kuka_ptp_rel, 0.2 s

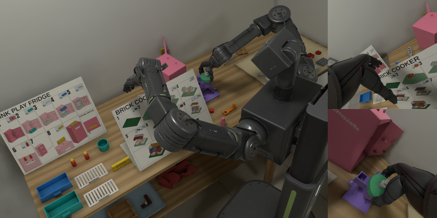R joints 119 44 -122 121 63 -70 97, 511 -169 133, -1 0 -100, 97 -24 -1, 61, tips 12 3 104, 20 76 105, 5 76 105, -8 34 50, -18 34 45. L joints -17 133 34 107 108 -58 43, 507 262 340, 0 0 -100, -100 0 0, 81, tips 13 10 103, 18 -89 104, 3 -90 105, -11 -90 102, -24 -88 86. Torso joints 605. Base. Camera -267 830 1178, 53 -47 -70, -73 -68 -10

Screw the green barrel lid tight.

R: PTP_REL {A1 0.78, A2 5.24, A3 -1.58, A4 -0.94, A5 3.36, A6 14.02, A7 -23.86}
R: GRIP(65.0)
R: SET_thumb({thumb_x 0.4, thumb_y -2.1, thumb_z -0.1})
R: SET_index({index_x 0.0, index_y 2.3, index_z 0.0})
R: SET_middle({middle_x 0.0, middle_y 2.4, middle_z 0.1})
L: PTP_REL {A1 -0.06, A2 -0.05, A3 -0.05, A4 -0.01, A5 -0.05, A6 0.06, A7 -0.03}
